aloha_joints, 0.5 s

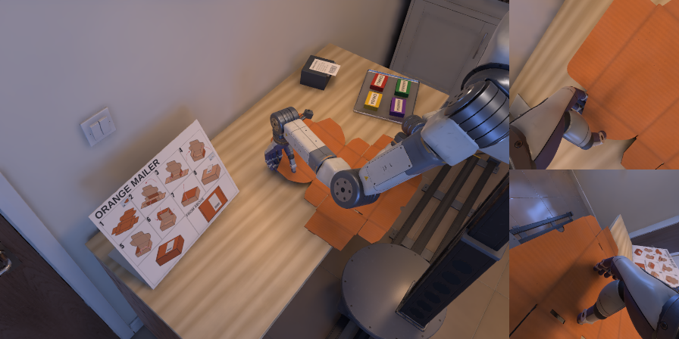R joints -10 25 -50 104 30 -40 -64, 259 4 17, 36 7 -93, -13 99 2, 90, tips 15 -6 124, 21 100 125, 4 99 125, -12 99 122, -27 98 106. L joints 25 13 -29 70 22 -83 8, 504 173 47, -52 13 -84, -82 20 54, 48, tips 15 -16 124, 21 -79 126, 4 -78 125, -12 -78 122, -27 -80 109. Torso joints 936. Base. Camera 54 896 1103, 40 -48 -78, -77 -64 0
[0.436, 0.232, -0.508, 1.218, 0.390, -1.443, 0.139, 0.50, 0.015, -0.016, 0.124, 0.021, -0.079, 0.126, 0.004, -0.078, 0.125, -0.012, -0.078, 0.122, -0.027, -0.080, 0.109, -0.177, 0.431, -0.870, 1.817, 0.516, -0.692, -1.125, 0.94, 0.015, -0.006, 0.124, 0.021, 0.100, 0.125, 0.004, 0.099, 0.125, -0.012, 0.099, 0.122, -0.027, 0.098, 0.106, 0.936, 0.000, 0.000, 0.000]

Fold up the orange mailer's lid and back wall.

[0.310, 0.397, -0.408, 1.665, 0.639, -1.630, -0.021, 0.48, 0.015, -0.015, 0.124, 0.021, -0.077, 0.126, 0.004, -0.078, 0.125, -0.012, -0.078, 0.122, -0.027, -0.080, 0.109, -0.174, 0.410, -0.868, 1.778, 0.479, -0.703, -1.122, 0.78, 0.015, 0.004, 0.126, 0.021, 0.093, 0.126, 0.004, 0.096, 0.125, -0.012, 0.099, 0.122, -0.027, 0.099, 0.105, 0.935, 0.000, 0.000, 0.000]
